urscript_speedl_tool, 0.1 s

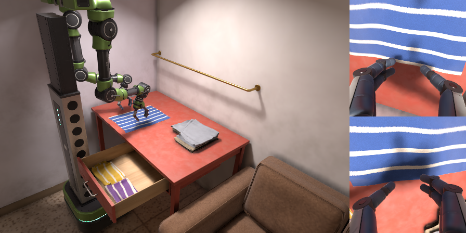R -219 887 1621, 15 98 13, 76 -20 62, 52, tips 0 -35 145, 12 34 147, -12 34 147. L -373 887 1806, 15 98 13, -75 20 -63, 51, tips 0 35 145, 12 -34 147, -12 -34 147. Base. Camera 1747, 2 47 88, 100 -4 0

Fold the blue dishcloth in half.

speedl(in_tool([0.000, 0.082, 0.077, 0.24, -0.01, 0.01]), a=5) # right
rq_move(150) # right
set_thumb([0.000, 0.000, 0.000]) # right
set_index([0.000, 0.000, 0.000]) # right
set_middle([0.000, 0.000, 0.000]) # right
speedl(in_tool([0.007, -0.083, 0.075, -0.25, 0.01, -0.04]), a=5) # left
rq_move(151) # left
set_thumb([0.000, 0.000, 0.000]) # left
set_index([0.000, 0.000, 0.000]) # left
set_middle([0.000, 0.000, 0.000]) # left
set_base([0.000, 0.000, 0.00])
